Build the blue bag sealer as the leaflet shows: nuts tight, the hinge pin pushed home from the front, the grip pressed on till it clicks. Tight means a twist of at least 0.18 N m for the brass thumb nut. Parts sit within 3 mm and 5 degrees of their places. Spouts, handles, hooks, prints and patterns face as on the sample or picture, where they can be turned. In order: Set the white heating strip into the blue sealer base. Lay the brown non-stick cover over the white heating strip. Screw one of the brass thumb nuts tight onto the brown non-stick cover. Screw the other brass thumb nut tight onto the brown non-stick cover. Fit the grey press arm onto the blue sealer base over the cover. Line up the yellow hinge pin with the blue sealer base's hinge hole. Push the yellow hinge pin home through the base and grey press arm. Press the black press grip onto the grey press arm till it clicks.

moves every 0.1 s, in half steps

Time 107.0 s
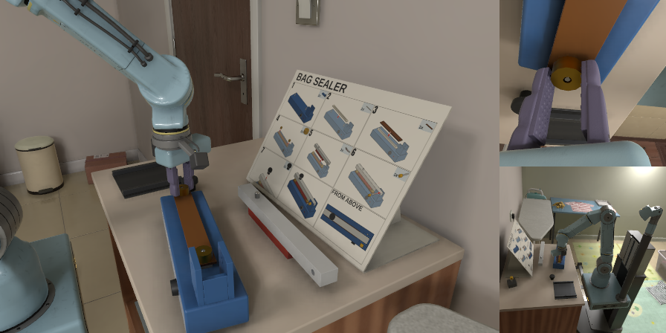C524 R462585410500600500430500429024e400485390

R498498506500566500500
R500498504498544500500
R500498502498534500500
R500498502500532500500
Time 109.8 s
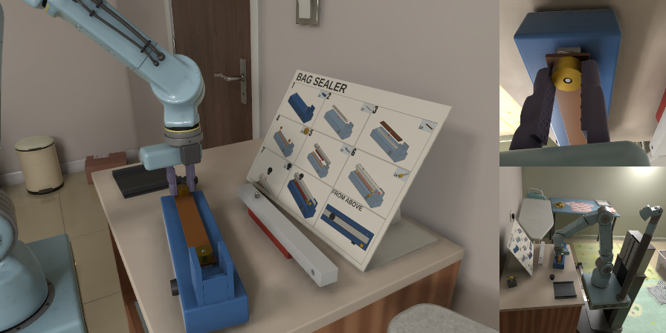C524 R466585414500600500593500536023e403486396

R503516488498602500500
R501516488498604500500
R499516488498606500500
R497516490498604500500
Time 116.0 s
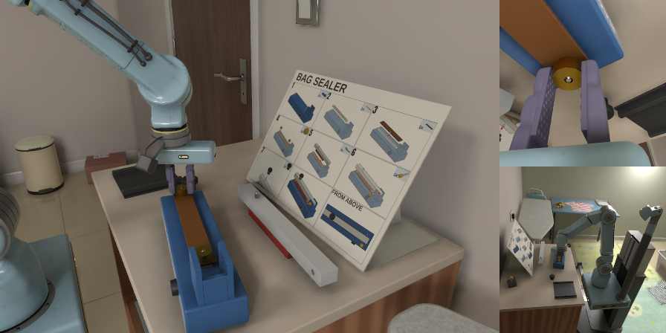C524 R461585413500600501401500514023e399485391

R503514510496594500500
R505518510498594500500
R507518511498596500500
R509520509500598502500
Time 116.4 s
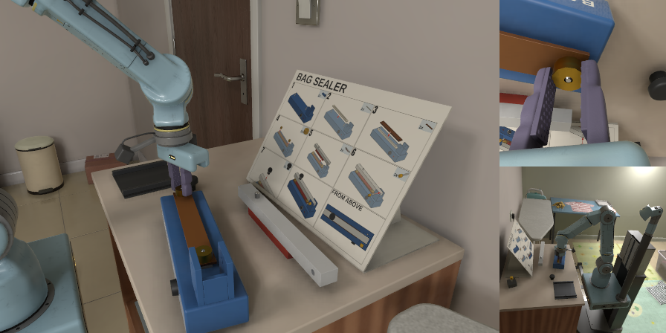C524 R461585415500600499435501576023e400485393

R512518507500598502500
R514518505500600500500
R514518503500600500500
R514518501500602500500
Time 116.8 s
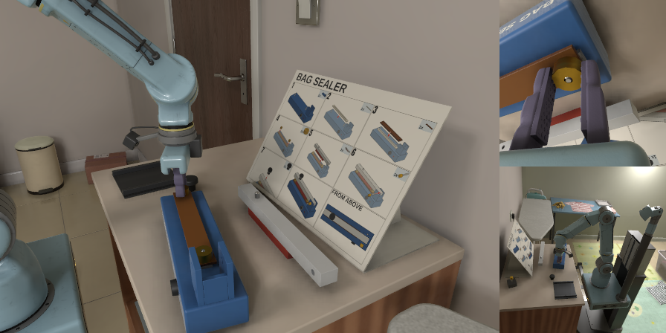C524 R463585416500600500505500600023e402485394

R514518499498602500500
R514518495498602500500
R513518493500604500500
R513518491500604500500
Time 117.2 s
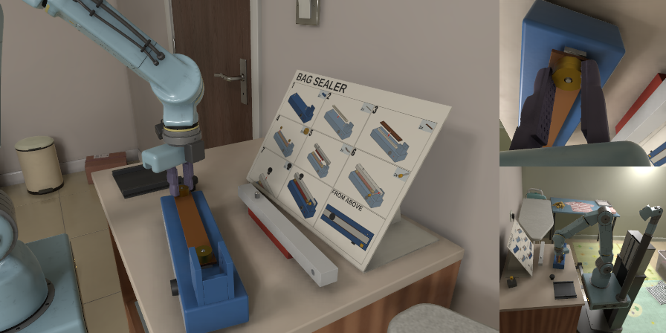C524 R465585415499600500574501567023e403486396

R511518491498604498500
R509518489498602498500
R507518488498604500500
R503518486498604500500
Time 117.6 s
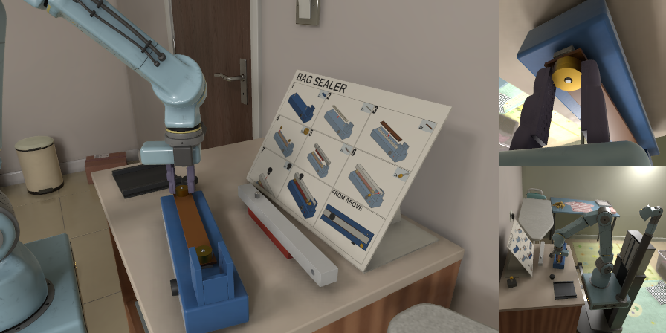C524 R466585413499600500600501496023e403486397

R501518486498604498500
R499518488496604498500
R497518488496604500500
R495518490496604500500
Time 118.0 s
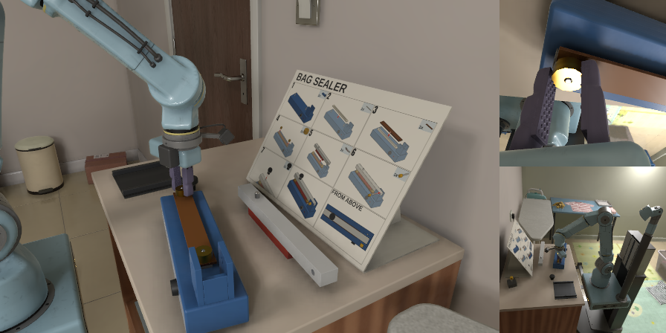C524 R466585411499600501568501426023e402486398

R493518491496602500500
R494516494496574500500
R502500500500500500500
hold
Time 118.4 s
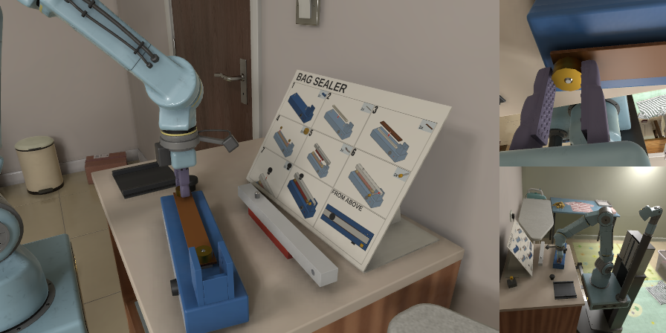C524 R465585410499600501543501410023e401486397

hold
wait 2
R500502500
R500510500500502500500
R498518500498510500500
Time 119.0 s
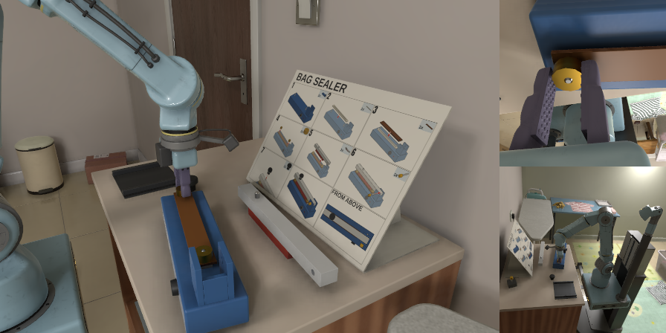C524 R465585410499600501544501410023e401486398

R498520498498528500500
R496520498498540500500
R496520500498528500500
R498520500498512500500
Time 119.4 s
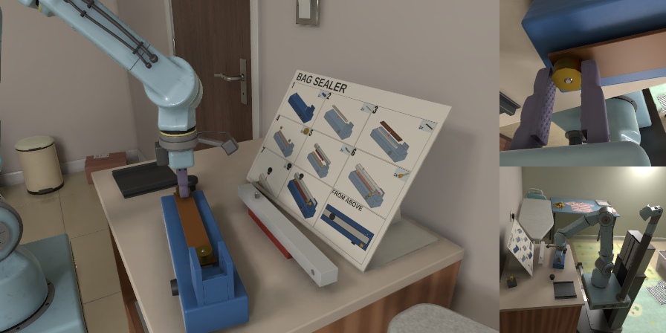C524 R465585410500600501525501403023e401485398

hold
hold
R500510500
R500502500
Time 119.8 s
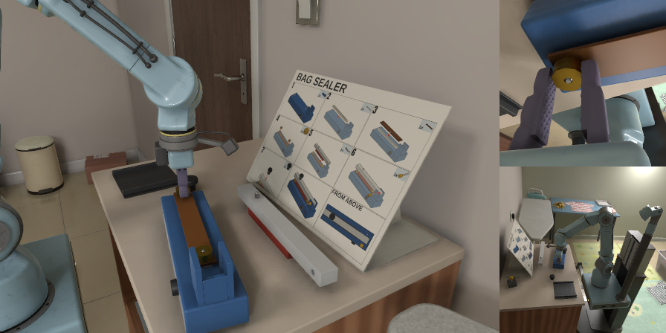C524 R465585410500600501523501403023e401485398

R500500500
hold
hold
R500500498498500500510
R500498494498496500509
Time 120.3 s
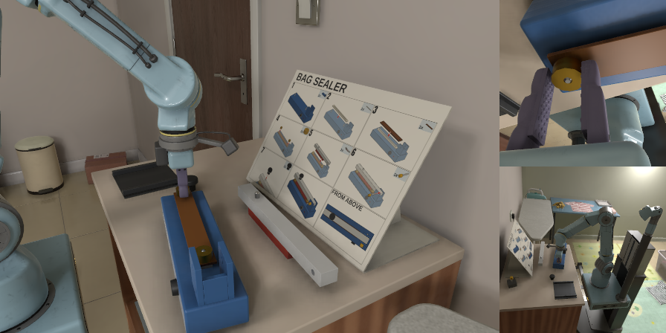C524 R465585410500600501524501403029e400485397

R504498496498474500500
R506500500500446500500
R508502505500422500500
R510502507502408500500
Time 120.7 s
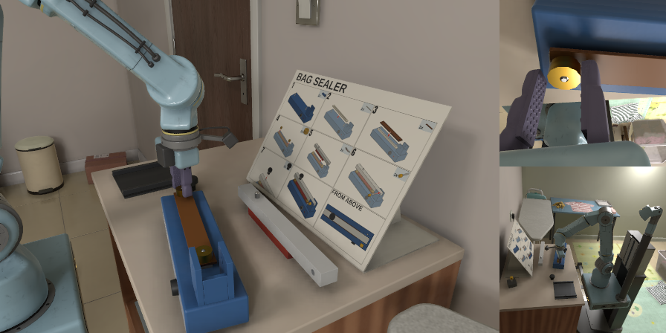C524 R466585410500600500564500423032e401486397

R509502509502402500500
R507500511500398500500
R505500512500396500500
R503500514502396500500
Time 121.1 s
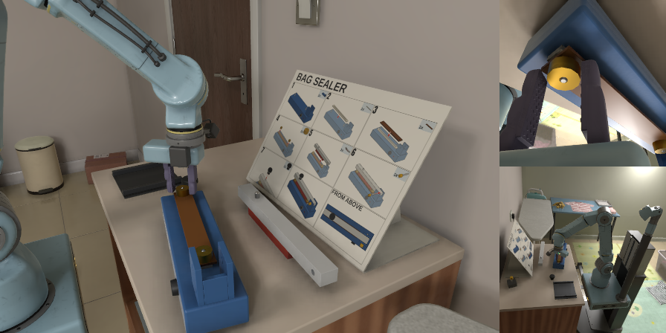C524 R468585412500600500599500489032e403486398

R499500514502394500500
R495500514500394500500
R493500512500392500500
R491500507500396500500
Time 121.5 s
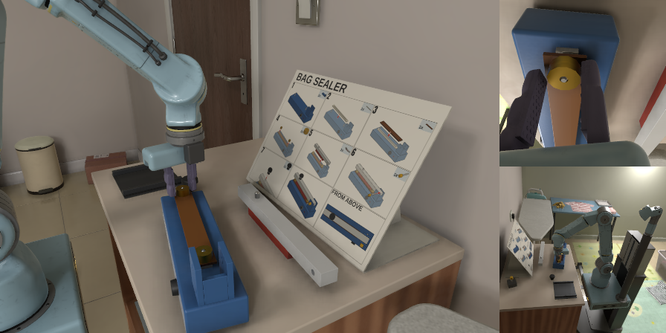C524 R467585415500600500577500564032e403486397

R492500503500430500500
hold
R500500500500496500500
hold
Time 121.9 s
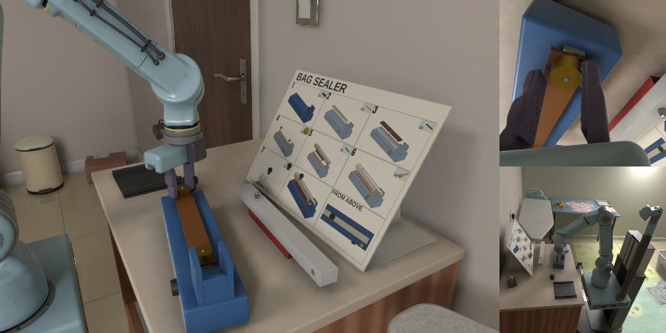C524 R466585415500600500561500579032e403486396

R500500500500500500468
hold
hold
hold
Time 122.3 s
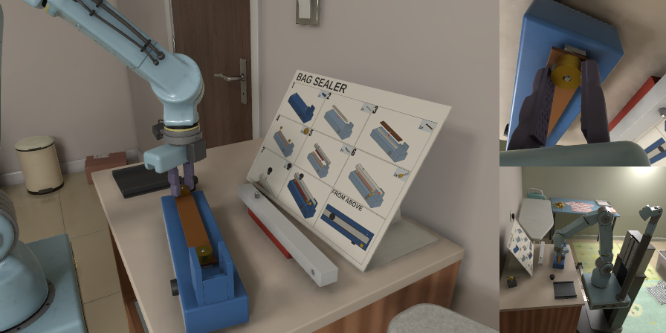C524 R466585415500600500561500579024e403486396

hold
hold
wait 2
R502502502
R502508502500510500500
